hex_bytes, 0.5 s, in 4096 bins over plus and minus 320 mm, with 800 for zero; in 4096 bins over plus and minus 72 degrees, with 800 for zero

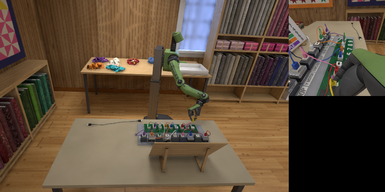R 466 858 1218, -1 82 -57, -100 1 4, 3, tips 15 33 124, 16 57 125, 7 45 63, -10 43 56. Base. Camera 1801, 3 47 88, 100 -6 0

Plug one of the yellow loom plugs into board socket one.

800800800800800800FFF800800800800800800800800800800800800800800800
